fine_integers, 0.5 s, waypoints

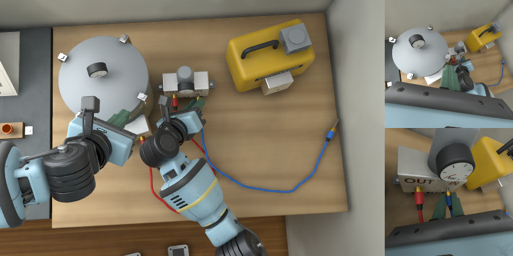R 539 -281 62, 57 -54 -62, -10 -80 60, 14. L 481 -117 314, 53 -35 -77, -55 -83 0, 0. Base. Camera 298 -225 1090, 17 -3 -98, -19 -98 0
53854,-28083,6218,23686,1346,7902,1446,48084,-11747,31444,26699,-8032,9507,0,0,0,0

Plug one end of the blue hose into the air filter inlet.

56444,-28456,6042,23664,1545,8270,0,48542,-11870,31329,26691,-8046,9550,0,44,0,8
